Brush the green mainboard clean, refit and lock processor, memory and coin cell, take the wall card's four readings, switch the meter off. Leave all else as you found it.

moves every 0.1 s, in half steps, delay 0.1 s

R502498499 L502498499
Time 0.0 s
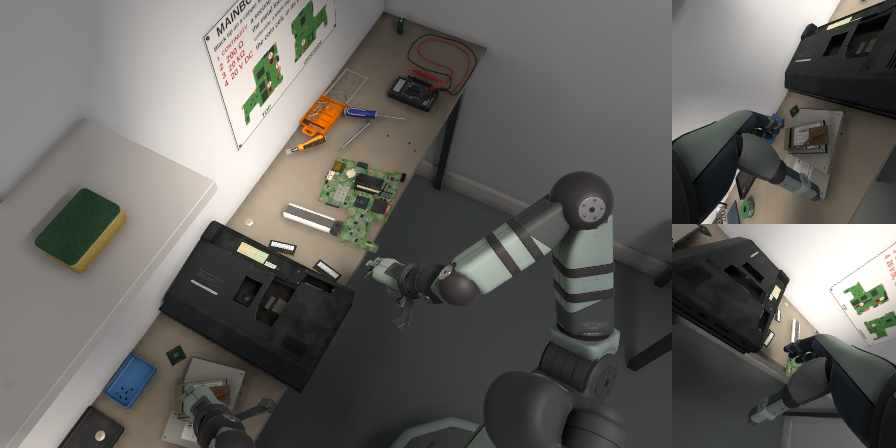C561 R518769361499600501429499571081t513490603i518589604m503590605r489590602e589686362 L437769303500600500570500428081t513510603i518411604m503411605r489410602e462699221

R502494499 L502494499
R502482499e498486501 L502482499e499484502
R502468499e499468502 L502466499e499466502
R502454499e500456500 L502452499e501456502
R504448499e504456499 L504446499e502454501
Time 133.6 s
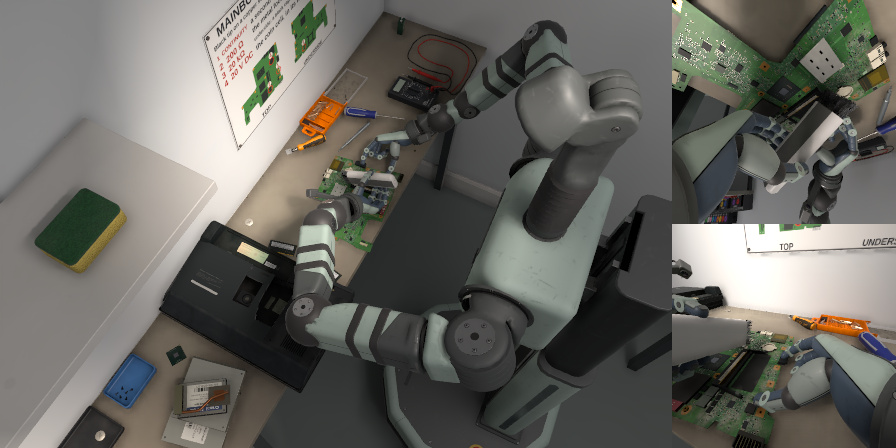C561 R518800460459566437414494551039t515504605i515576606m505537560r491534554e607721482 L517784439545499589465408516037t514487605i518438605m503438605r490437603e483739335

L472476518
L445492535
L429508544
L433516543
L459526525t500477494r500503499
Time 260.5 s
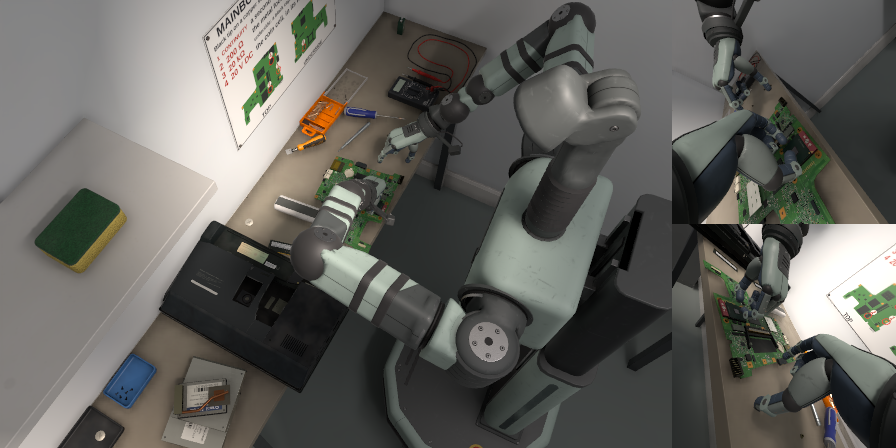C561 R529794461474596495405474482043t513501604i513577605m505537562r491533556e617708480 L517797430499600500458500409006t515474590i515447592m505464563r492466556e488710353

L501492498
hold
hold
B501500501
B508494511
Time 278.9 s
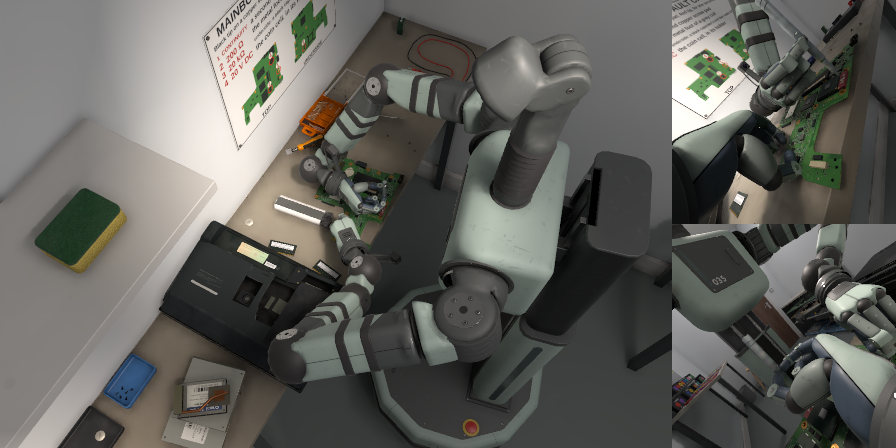C561 R522785427600499502502504400001t514528591i516546591m505537557r491535550e522736469 L498801413486591540531542415006t514473590i515447591m505464563r492466556e477738319

R501500502
hold
R501502502
Lt501503501
hold
hold
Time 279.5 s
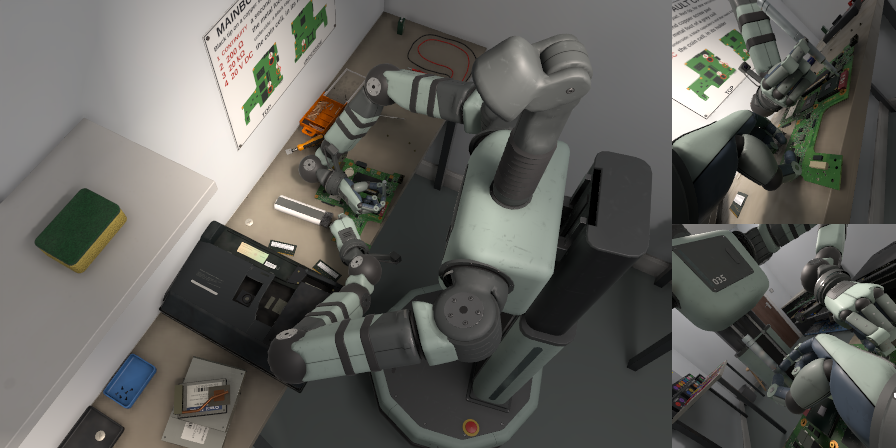C561 R522786427600499502502504400001t514528591i516546591m505537557r491535550e522736469 L498801413486591540531542415006t515473590i515447591m505464563r492466556e477738319

R502500499
hold
Rt500504498i500498500
hold
R502500499
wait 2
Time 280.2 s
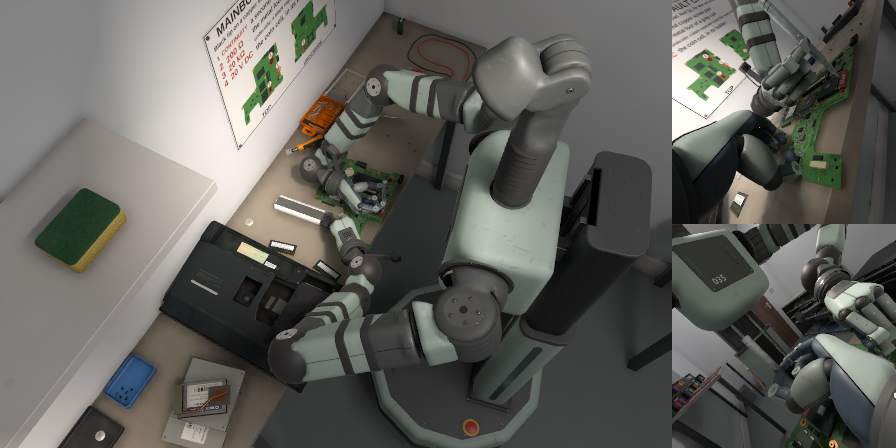C561 R522786427600499502502504400000t514529590i515547592m505537557r491535550e522736469 L498801413486591540531542415006t515473590i515447591m505464563r492466556e477738319

R500500500
R502500499
hold
R502500499
hold
hold
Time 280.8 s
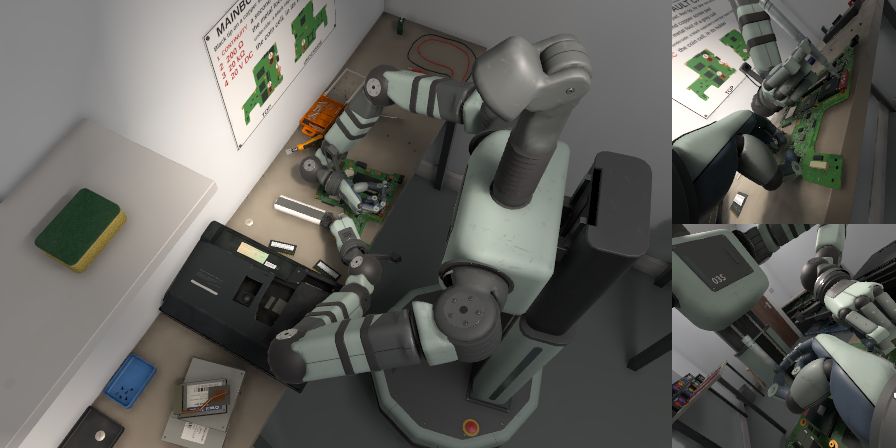C561 R522786427600499502502504400000t514529590i515547593m505537557r491535550e522736469 L498801413486591540531542415006t515473590i515447591m505464563r492466556e477738319

R502500499t501502499i501497498
hold
hold
hold
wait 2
R502498499
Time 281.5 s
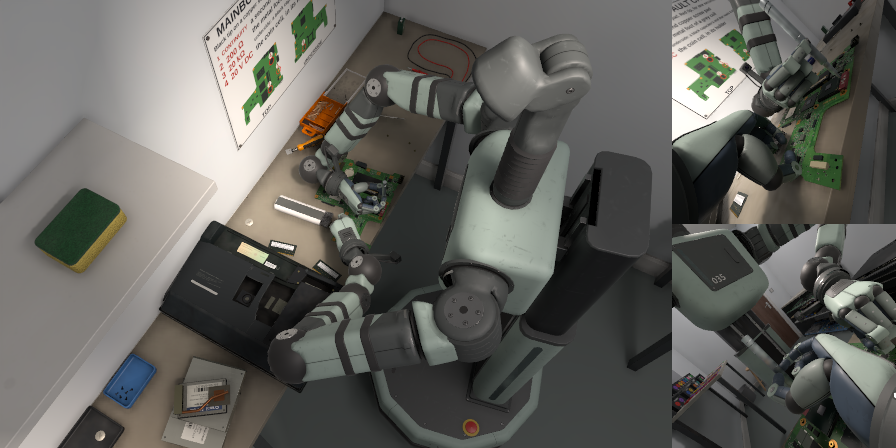C561 R522786427600499502502504400000t515529590i516547592m505537557r491535550e522736469 L498801413486591540531542415006t515473590i515447591m505464563r492466556e477738319

R502496499502502499500
R502496499502508499500
R502498501500514500500
Lt500504501
hold
hold
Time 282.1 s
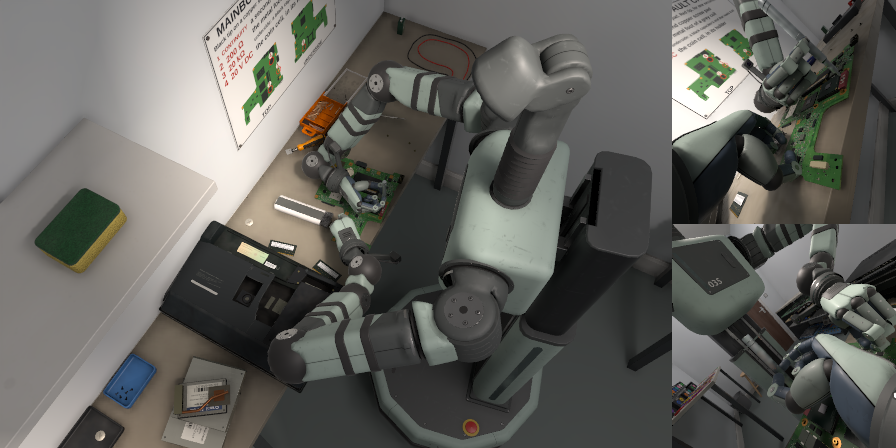C561 R522786427600498495495505400000t515529590i516547592m505537557r491535550e524736472 L498801413486591540531542415006t515474590i515447591m505464563r492466556e477738319

hold
R499500498
Lt500503501
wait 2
Lt501503501
R500498500
hold
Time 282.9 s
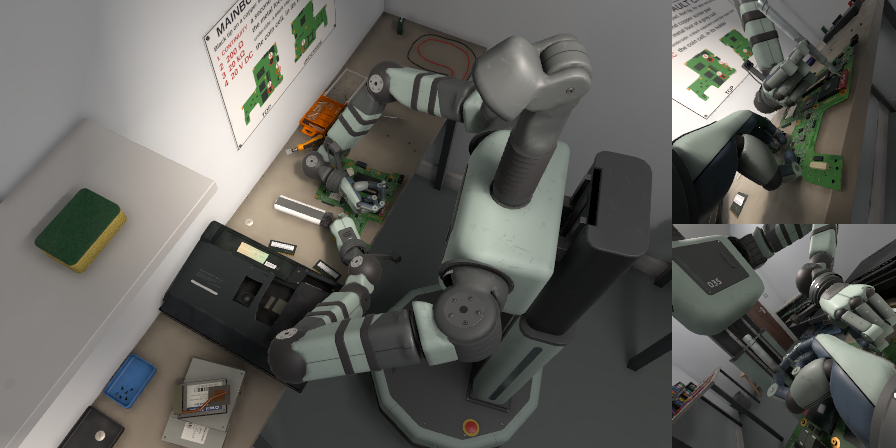C561 R522786427600498495496505400000t515529590i516547592m505537557r491535550e524736471 L498801413486591540531542415006t514474590i515447591m505464563r492466556e477738319

hold
hold
R501500498
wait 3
R502500499
R502502499 Lt501502501
hold
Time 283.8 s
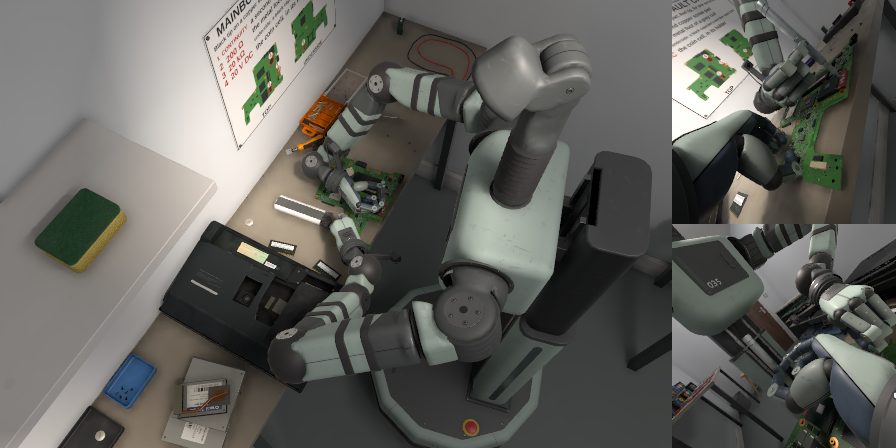C561 R522786427600498495495505400000t515529590i516547592m505537557r491535550e524736471 L497801413486591540531542415006t515474590i515447591m505464563r492466556e477738319

R502502499
R502502499
hold
Lt500503501
hold
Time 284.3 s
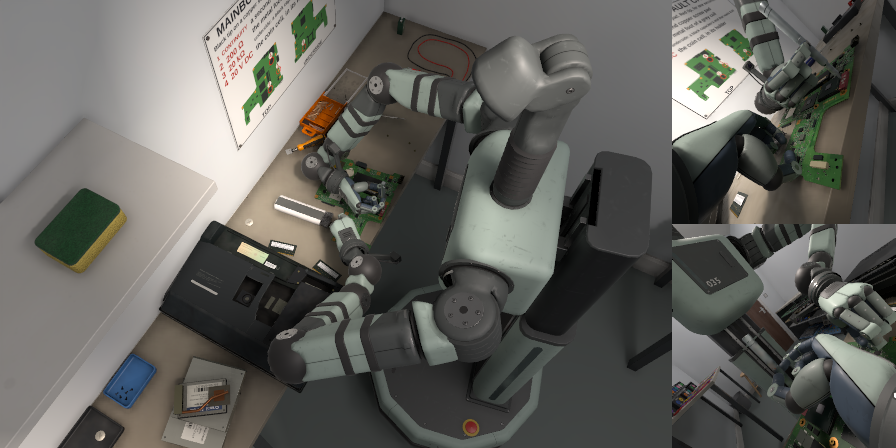C561 R522787427600498495496505400000t515529590i516547592m505537557r491535550e524737471 L498801413486591540531542415005t515473590i515447591m505464563r492466556e477738319

Rt501503499i501496497m500500501r500499501
Rt501507497i501492495
Rt502512494i502488492m500500499r500500499
Rt502514493i502488492m500500498
R502498499501504502500i503488492r500500498
R501500502501518502500m500500498r500501498
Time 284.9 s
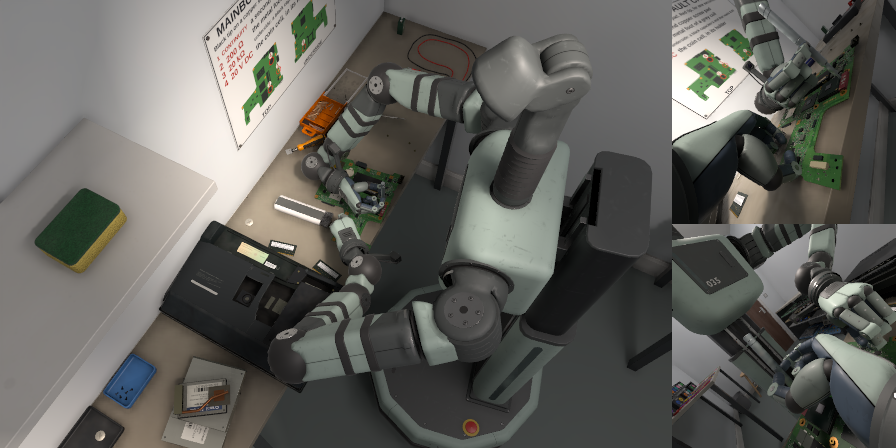C561 R522787427600498495496505400000t515530590i516546591m505537556r491535550e524737471 L498801413486591540531542415006t514473590i515447591m505464563r492466556e477738319

R501500502500532500500t502512494m500500498
R501500502500544500500r500501498
R501500502500550500500
R501500504500558500500i503487491m500501499 Lt501503501
R501500504500566500500
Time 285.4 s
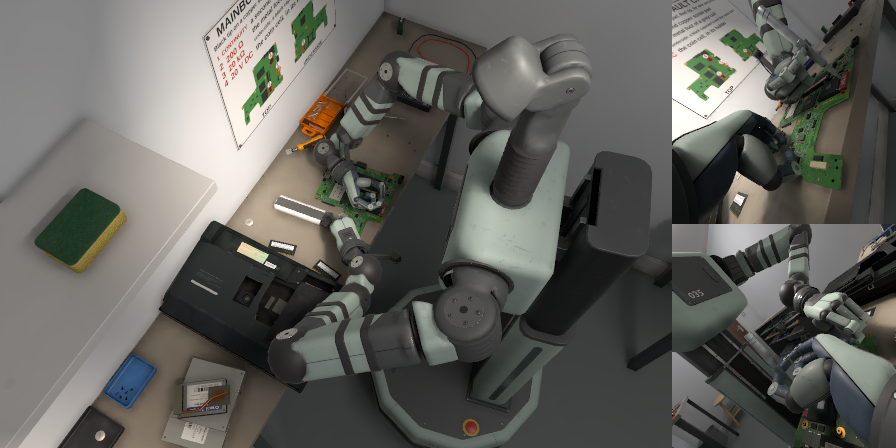C561 R521787426594499466466505406000t515530590i516546591m505537554r491536547e531735480 L498801413486591540531542415006t514473590i515447591m505464563r492466556e477738319

R500498506500576500500
R502498506500586500500
R503498505500596500500
R503500505500604500500
R503500505500610500500
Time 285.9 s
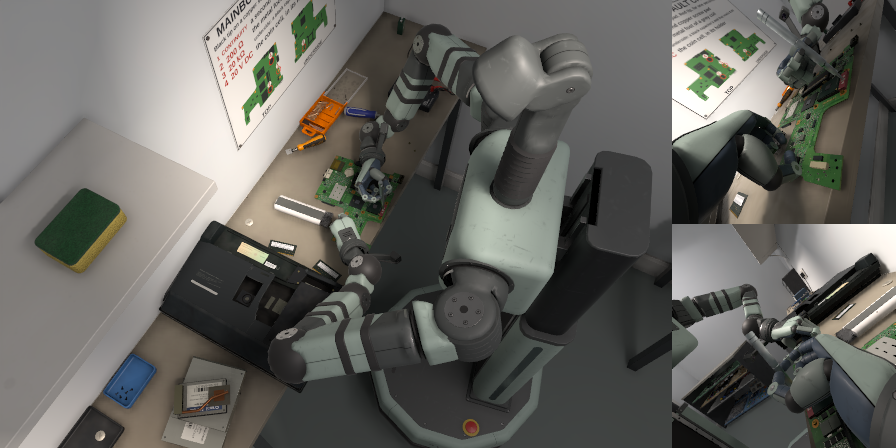C561 R520787426548499412412505452000t515530590i516546591m505538553r491536547e553730494 L498801413486591540531542415006t514473590i515447591m505464563r492466556e477738319

R505498503500612500500
R505498503500604500500
R505500503500592500500
R502500501500580500500e520594466
R504500501499564498500e547588460
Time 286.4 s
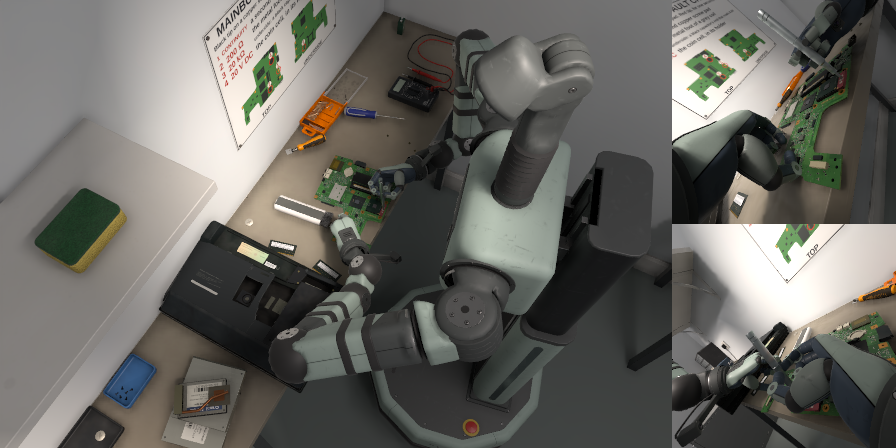C561 R518787428458499409409504542000t516530590i516546591m505538553r491536547e573741496 L498801413486591540531542415006t514474590i515447591m505464563r492466556e477738319

R506500500499550498500
R506500498500542500500 Lt501502500
R503500497500542500500e587564446
R503500497499542502500t500512495e593564432
R506500498501548502500e593570407
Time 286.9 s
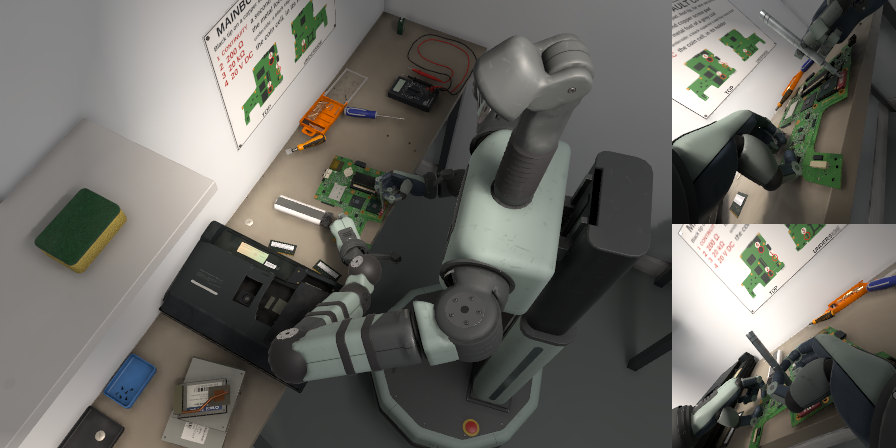C561 R518787429421499439439505579000t516530590i516546591m505538553r491536547e590760485 L498801413486591540531542415006t515473589i515447591m505464563r492466556e477738319

R506498498500556500500e592574378
R506498498500560500500e582568352
R506500498500564500500
R506500498500568500500
R504500499500564500500 Lt500502501
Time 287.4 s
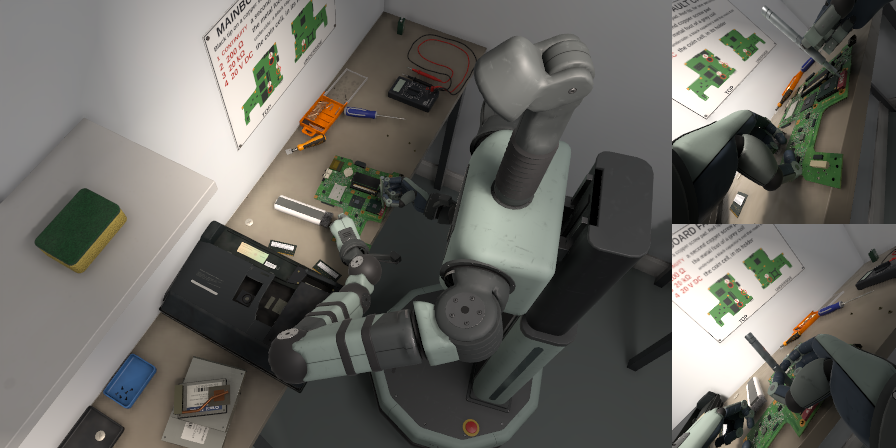C561 R519787430401499484484505599000t515530590i516546591m505538553r491536547e611778451 L498801413486591540531542415005t515473589i515447591m505464563r492466556e477738319

R503500497500554500500
R503498497500546500500
R503498497500536500500 Lt500503501
R501498498500518500500
hold
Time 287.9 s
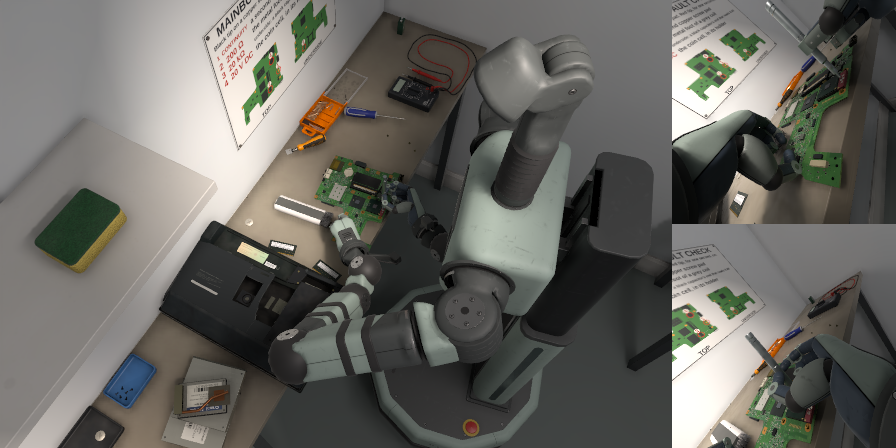C561 R520787430405499531531505595000t515530590i516546592m505538553r491536547e611781412 L498801413486591540531542415005t515473589i515447591m505464563r492466556e477738319

hold
hold
hold
hold
hold
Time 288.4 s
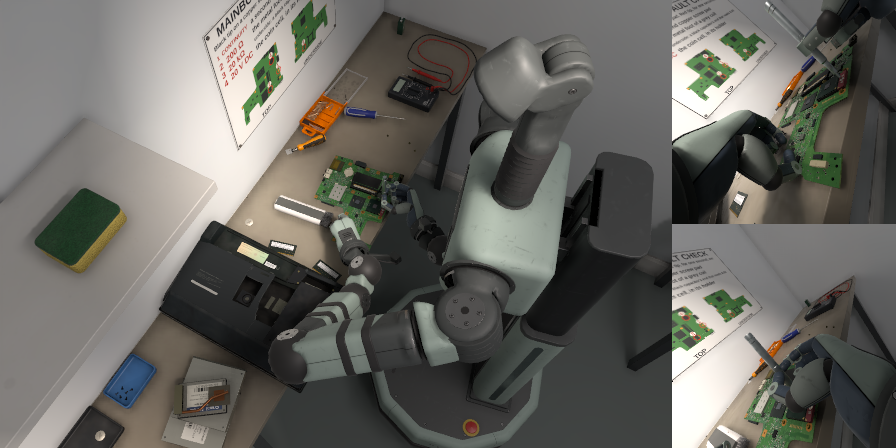C561 R519787430406499533533505594000t515530590i516546592m505538553r491536547e611780410 L498801413486591540531542415005t515473589i515447591m505464563r492466556e477738319

hold
R502500501500502500500
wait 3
Lt500504500
hold
Lt500504501
hold
Rt500510495i503488491
Rt499507497i502490493
Rt499505498i502492494
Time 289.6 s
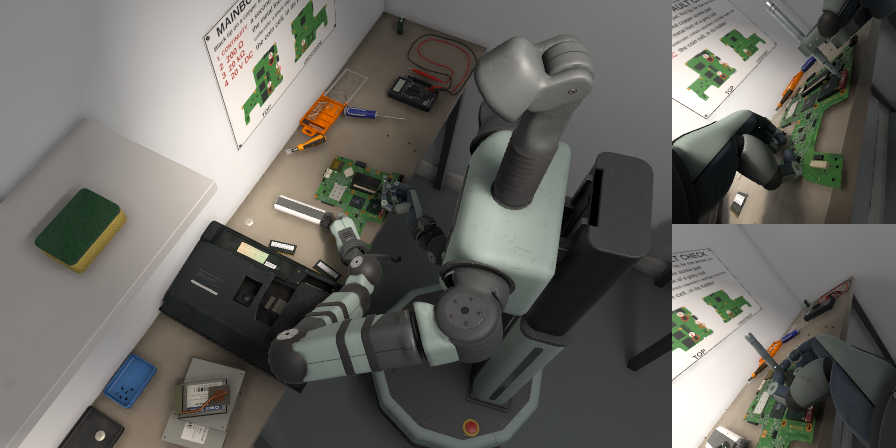C561 R520787431406499534534505594000t515530590i516546592m505538553r491536547e610780409 L497801413486591540531542415005t515473588i515447591m505464563r492466556e477738319

Rt499503499i501493495
Rt499503499i500495496 Lt499504501
Rt499502499i500496497
R500500500500498500500t500502499i501497498m500500501r500500501e506496500
R501500502500486500500m500499502r500500502e526492518
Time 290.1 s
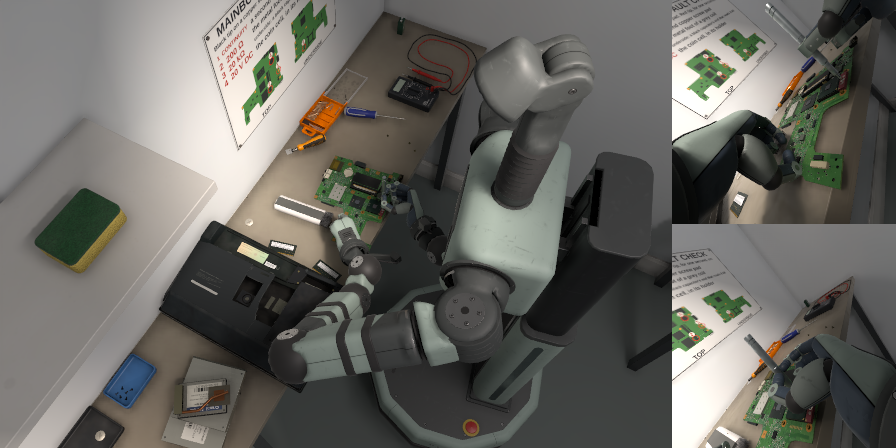C561 R520787431406499534534505594000t514529591i516546591m505538553r491536547e610780409 L498801413486591540531542415005t515473588i515447591m505464563r492466556e477738319

R501500502500472500500i500497499m500499503r500499503e544486542 Lt500505501
R501500502500466500500i500498499
R501498502500466500500m500500502r500499502
R499500502500466500500m500500502 Lt500505502
R499500502500466500500t500502500r500500501 Lt500505502
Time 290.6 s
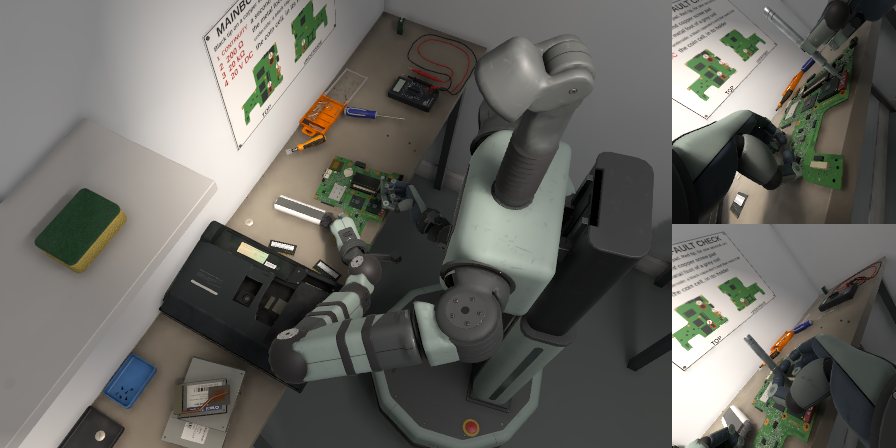C561 R519787430401499512512505599000t514529591i516546592m506537556r491535550e619778421 L498801413486591540531542415006t514474587i515447591m505464563r492466556e477738319

R501500502500466500500r500500501 Lt500506502
R501500502500466500500m500500501 Lt500506502
R498500501500466500500t500502499 Lt500507502
R498498501500468500500m500500501r500500501e493476589 Lt500506502
R500498500500478500500 Lt500507502
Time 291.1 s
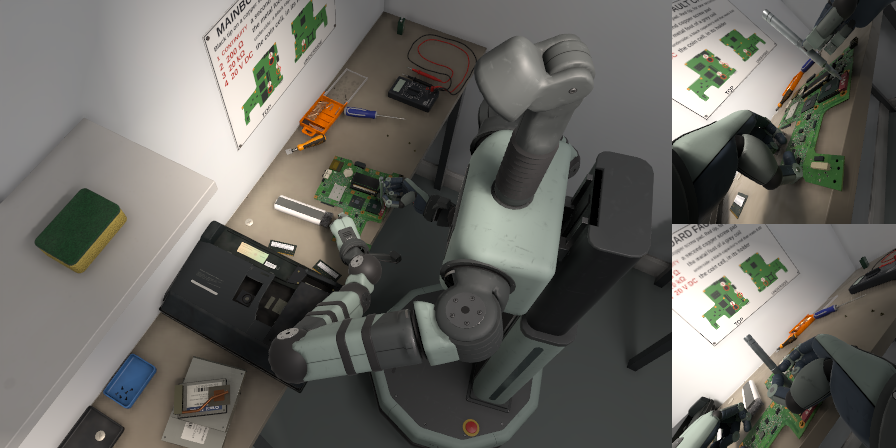C561 R519787430402500481481505598000t514528591i516546591m506537558r491535551e623773444 L498801413486591540531542415008t514475588i515447591m505464563r492466556e477737319

Lt501505502
hold
hold
Lt502503501
hold
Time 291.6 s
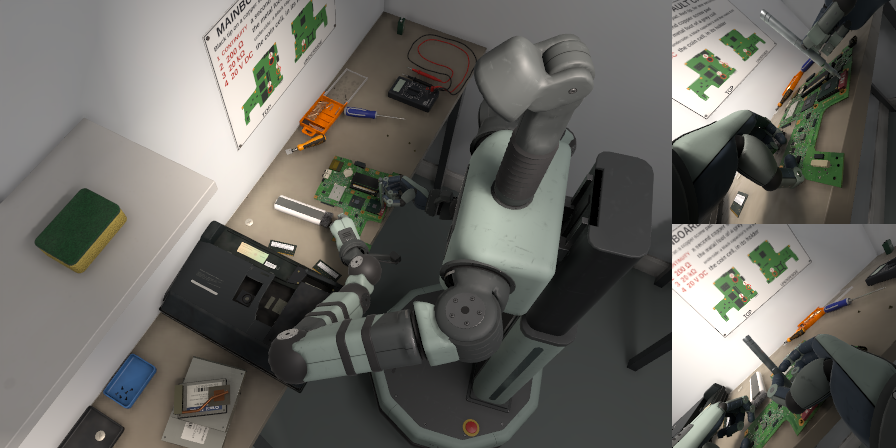C561 R519787429404500471471505596000t514528591i516546591m506537558r491535552e622770452 L497801413486591540531542415011t513479589i515447591m505464563r492466556e477737319

Lt502504501
hold
Lt503503501
Lt503503502
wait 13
Ri500499500 Lt503504501
hold
hold
Rt500503498i500498499
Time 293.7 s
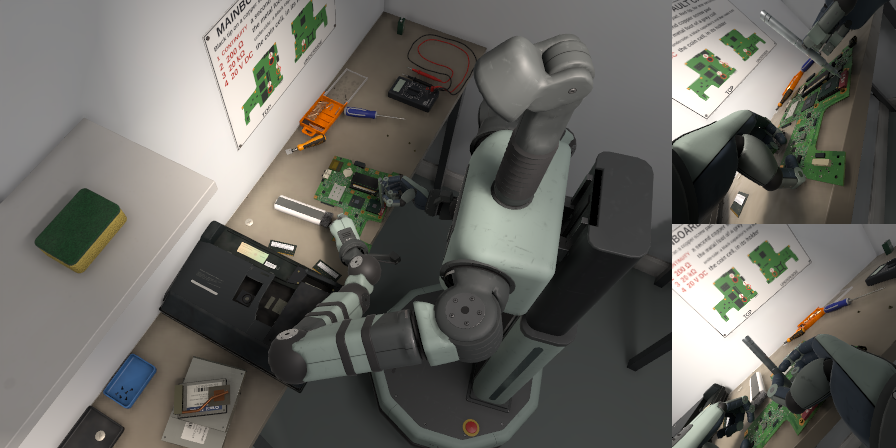C561 R519787429404500471471505596000t514528591i516546592m506537558r491535552e622771452 L497801413486591540531542415012t514480588i515447591m505464563r492466556e477737319

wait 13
Lt502503501
hold
Lt502503502
hold
hold
hold
hold
hold
hold
hold
hold
hold
hold
Lt501503501
hold
hold
hold
hold
hold
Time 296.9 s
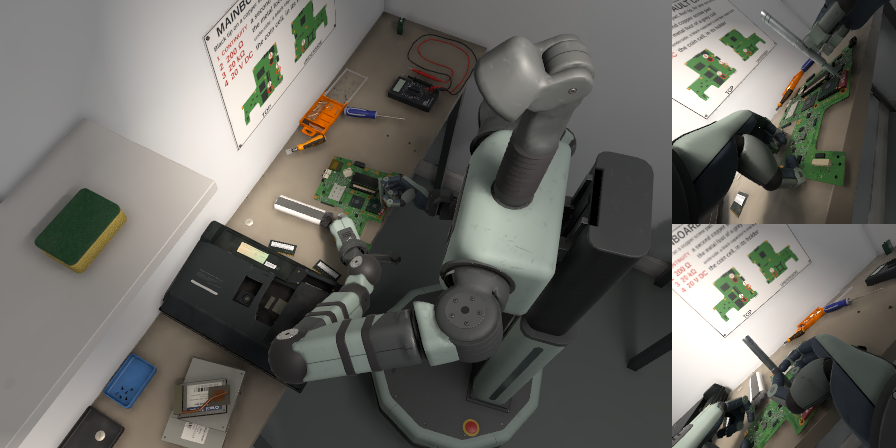C561 R519787429404500471471505596000t514528591i515546592m506537558r491535552e622771452 L497801413486591540531542415012t514480588i515447591m505464563r492466556e477737319

hold
hold
hold
hold
hold
hold
Lt502503501
hold
Rt501502499
Lt502503502
hold
hold
hold
hold
hold
hold
hold
Lt503504501
hold
hold
hold
hold
Lt502503502
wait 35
Lt501503501
hold
hold
hold
hold
R500498500
R500496500t500503499i501496498
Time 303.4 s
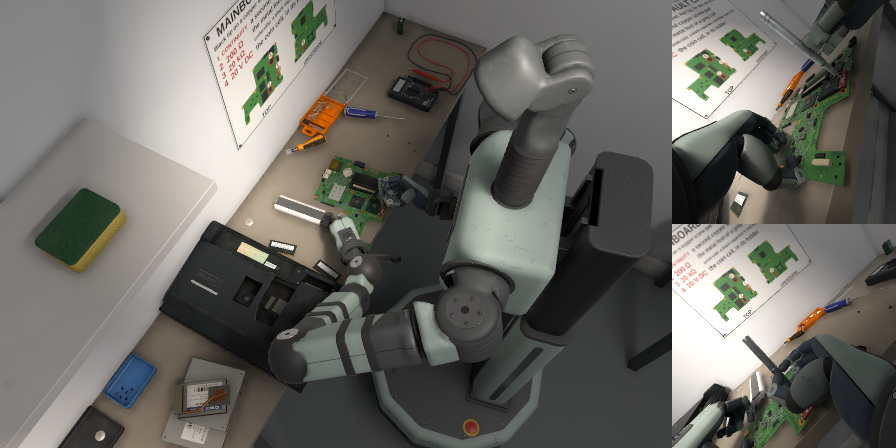C561 R519787429404500471471505596000t515528591i515546592m506537558r491535552e622771452 L497801413486591540531542415012t514480588i515447591m505464563r492466556e477737319

R501492502t500504499m500500499r500500499
R501490502
R501486502r500500498
R500480500499500502500m500500499
R500478500 Lt502503501
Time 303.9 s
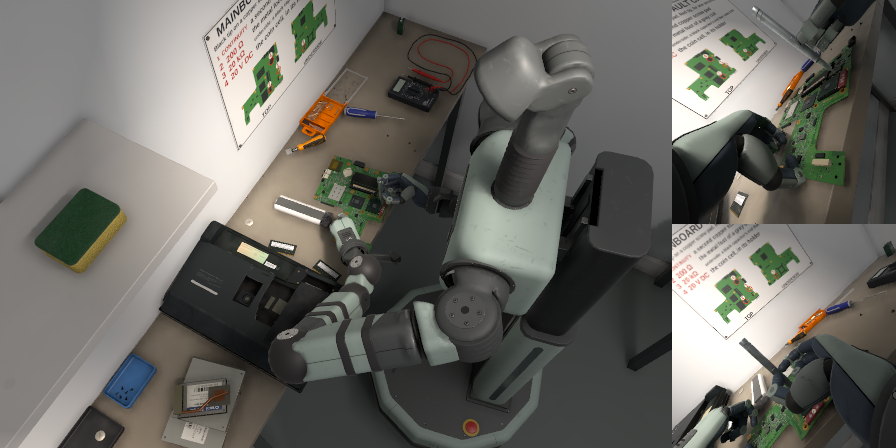C561 R518784430404500471471505596000t514528591i516546592m506537557r491535551e622770452 L497801413486591540531542415012t514480588i515447591m505464563r492466556e477737319

R501478502
R501486502
R500494500
hold
Lt502503502
hold
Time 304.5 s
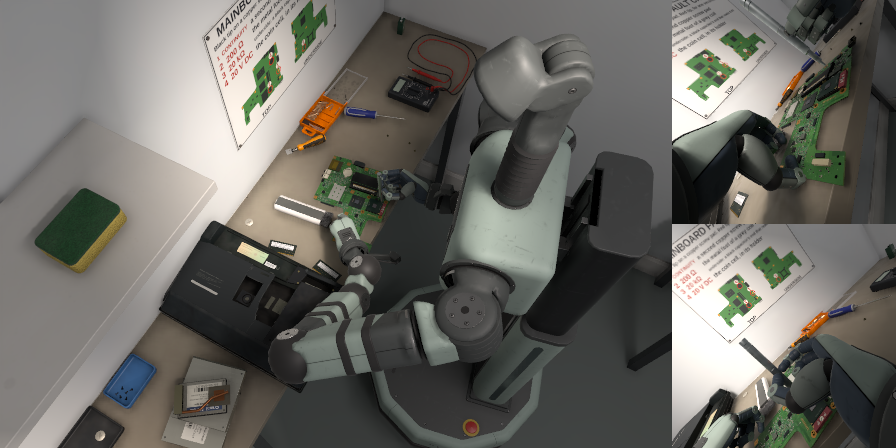C561 R518781430404499471471505596000t514528591i516546592m506537557r491535550e622770453 L497801413486591540531542415012t514480588i515447591m505464563r492466556e477737319

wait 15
Lt503504501
hold
hold
hold
hold
hold
hold
hold
hold
hold
Lt502503501
hold
hold
hold
hold
hold
hold
hold
hold
hold
hold
Lt501503501
hold
hold
hold
hold
hold
hold
hold
hold
hold
hold
Rt501504498i500497499
hold
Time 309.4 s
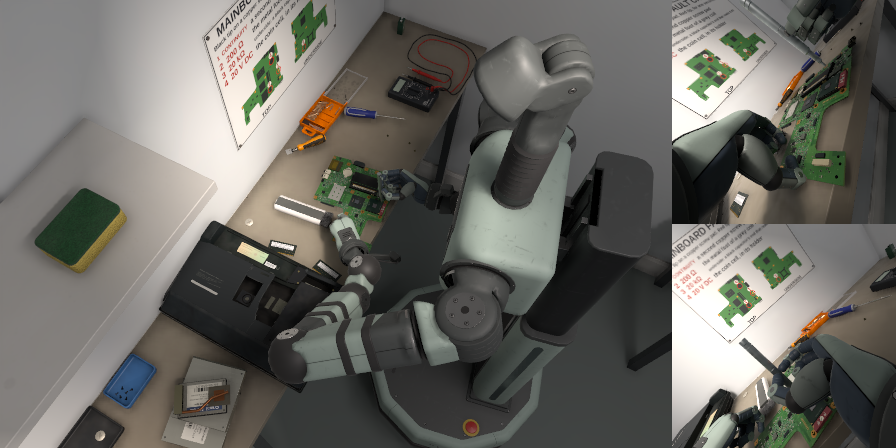C561 R518781430404499471471505596000t514528591i516546592m506537557r491535550e622770453 L497801413486591540531542415012t514480588i515447591m505464563r492466556e477737319

hold
hold
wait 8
Lt502503502
hold
hold
